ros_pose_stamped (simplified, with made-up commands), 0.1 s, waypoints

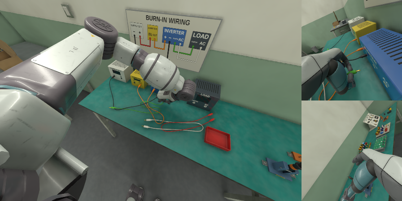R 361 -540 302, 87 45 -19, 43 -89 -13, 119, tips 21 -14 152, 30 130 154, 6 130 155. L 647 148 43, 18 2 -98, 9 -100 0, 0, tips 24 -45 133, 28 -71 135, 9 -56 77. Base. Head 26 51. Camera 191 34 622, 57 28 -77, 44 -90 0
right_pose: {position: {x: 0.3607, y: -0.5403, z: 0.3024}, orientation: {x: -0.760, y: -0.132, z: -0.608, w: 0.188}}
right_gripper: {position: 0.1190}
right_thumb: {thumb_x: 0.0213, thumb_y: -0.0136, thumb_z: 0.1519}
right_index: {index_x: 0.0299, index_y: 0.1296, index_z: 0.1536}
right_middle: {middle_x: 0.0057, middle_y: 0.1302, middle_z: 0.1545}
left_pose: {position: {x: 0.6472, y: 0.1476, z: 0.0427}, orientation: {x: -0.995, y: -0.047, z: -0.092, w: 0.004}}
left_gripper: {position: 0.0000}
left_thumb: {thumb_x: 0.0237, thumb_y: -0.0450, thumb_z: 0.1328}
left_index: {index_x: 0.0276, index_y: -0.0707, index_z: 0.1352}
left_middle: {middle_x: 0.0090, middle_y: -0.0558, middle_z: 0.0775}
base: {forward: 0.0000, left: 0.0000, turn_left: 0.000}
head: {pan: 0.453, tilt: 0.886}

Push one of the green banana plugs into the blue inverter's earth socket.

right_pose: {position: {x: 0.3607, y: -0.5408, z: 0.3024}, orientation: {x: -0.760, y: -0.130, z: -0.608, w: 0.187}}
right_thumb: {thumb_x: 0.0212, thumb_y: -0.0135, thumb_z: 0.1519}
left_pose: {position: {x: 0.6687, y: 0.1490, z: 0.0349}, orientation: {x: -0.995, y: -0.040, z: -0.096, w: 0.002}}
left_thumb: {thumb_x: 0.0261, thumb_y: -0.0543, thumb_z: 0.1285}
left_index: {index_x: 0.0291, index_y: -0.0614, index_z: 0.1301}
left_middle: {middle_x: 0.0089, middle_y: -0.0561, middle_z: 0.0770}
base: {forward: 0.0003, left: 0.0000, turn_left: -0.001}
head: {pan: 0.438, tilt: 0.882}
